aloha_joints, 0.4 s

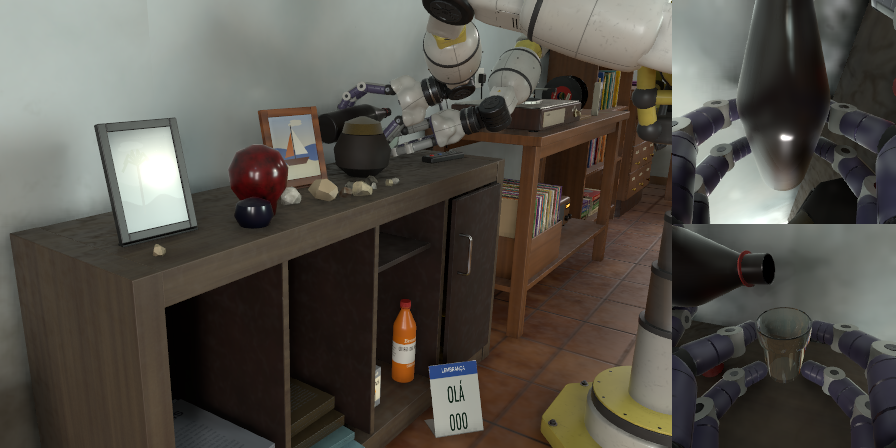R joints 106 26 -132 114 6 -68 -147, 882 -141 772, 94 13 -31, 14 -99 1, 58, tips 30 -42 235, 29 42 234, -29 36 233, -29 -36 233. L joints 108 5 -120 93 -142 82 -68, 941 43 850, 90 22 -38, -39 0 -92, 72, tips 30 48 234, 29 -49 234, -29 -53 234, -29 52 234. Torso joints 444. Camera 55 1700 1057, 48 -84 -27, -87 -50 1
[1.876, 0.095, -2.097, 1.615, -2.471, 1.424, -1.192, 0.36, 0.030, 0.048, 0.234, 0.029, -0.049, 0.234, -0.029, -0.053, 0.234, -0.029, 0.052, 0.234, 1.855, 0.448, -2.303, 1.989, 0.099, -1.183, -2.559, 0.29, 0.030, -0.042, 0.235, 0.029, 0.042, 0.234, -0.029, 0.036, 0.233, -0.029, -0.036, 0.233, 0.444]

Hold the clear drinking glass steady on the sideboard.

[1.876, 0.065, -2.125, 1.601, -2.480, 1.448, -1.218, 0.28, 0.030, 0.022, 0.227, 0.029, -0.011, 0.223, -0.029, -0.015, 0.224, -0.029, 0.012, 0.223, 1.854, 0.448, -2.303, 1.990, 0.097, -1.183, -2.558, 0.22, 0.030, -0.038, 0.234, 0.029, 0.038, 0.233, -0.029, 0.038, 0.234, -0.029, -0.038, 0.234, 0.444]
